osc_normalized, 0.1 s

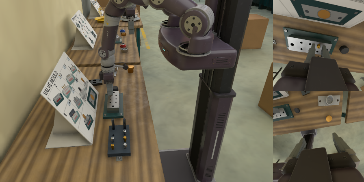R 276 -308 317, 0 0 -100, 0 -100 0, 94. L 408 -26 71, 0 0 -100, -1 -100 0, 24. Base. Camera 337 967 658, -6 -86 -51, -100 8 -2

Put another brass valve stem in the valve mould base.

[-0.002, -0.002, 0.000, 0.000, 0.000, 0.000, -1.00, -0.017, 0.096, 0.049, 0.000, 0.000, 0.000, 0.50, 0.000, 0.000, 0.000]
